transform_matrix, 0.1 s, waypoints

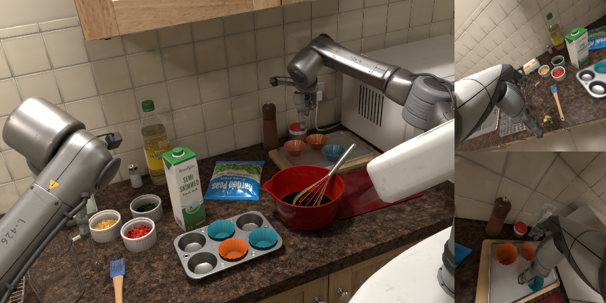R 826 -383 157, -1 1 -100, 71 -71 -1, 92, tips 10 -3 134, 26 105 136, 7 106 136, -11 44 71. L 543 341 311, 0 0 -100, -100 0 0, 104, tips 9 10 133, 25 -112 135, 7 -113 135, -11 -113 131. Base. Camera -110 371 735, 78 -39 -49, -50 -86 -10
right matrix: 0.706 0.709 -0.007 0.826 0.709 -0.706 0.013 -0.383 0.005 -0.014 -1.000 0.157; gripper: 0.092; thumb: 0.010 -0.003 0.134; index: 0.026 0.105 0.136; middle: 0.007 0.106 0.136; ring: -0.011 0.044 0.071
left matrix: 0.000 -1.000 -0.001 0.543 -1.000 0.000 0.000 0.341 0.000 0.001 -1.000 0.311; gripper: 0.104; thumb: 0.009 0.010 0.133; index: 0.025 -0.112 0.135; middle: 0.007 -0.113 0.135; ring: -0.011 -0.113 0.131
base: 0.000 0.000 0.000

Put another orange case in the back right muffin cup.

right matrix: 0.797 0.604 0.000 0.837 0.604 -0.797 -0.002 -0.431 -0.001 0.001 -1.000 0.126; gripper: 0.093; thumb: 0.010 -0.004 0.134; index: 0.026 0.104 0.136; middle: 0.007 0.105 0.136; ring: -0.011 0.044 0.072
left matrix: 0.000 -1.000 -0.002 0.544 -1.000 0.000 0.000 0.341 0.000 0.002 -1.000 0.311
